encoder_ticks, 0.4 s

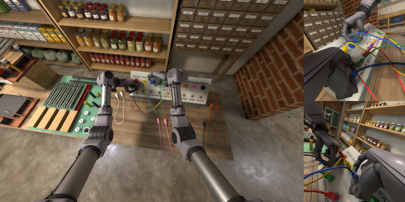R joints 43 -13 69 35 -76 -28, 670 0 952, -1 44 -90, 73 62 30, 2, tips 15 34 108, 22 57 110, 5 45 63, -12 44 55, -28 41 50. L joints 43 3 65 54 -90 -40, 628 121 905, -18 -39 -90, -59 78 -22, 0, tips 12 -36 107, 22 -57 110, 5 -45 63, -12 -43 56, -28 -40 51. Torso joints 445. Base. Head 0 63. Camera 223 0 1538, 46 0 -89, 0 -100 0
2535,1903,2837,2445,1187,1731,2,15,34,108,22,57,110,5,45,63,-12,44,55,-28,41,50,2533,2079,2788,2659,1029,1587,0,12,-36,107,22,-57,110,5,-45,63,-12,-43,56,-28,-40,51,445,0,0,2048,2047,2764

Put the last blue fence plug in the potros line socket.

2511,1883,2865,2384,1223,1709,0,18,50,100,21,41,100,5,45,63,-12,43,55,-28,40,51,2534,2079,2786,2659,1029,1587,0,19,-56,97,20,-37,96,5,-44,63,-12,-42,56,-27,-39,52,444,0,0,2048,2047,2764
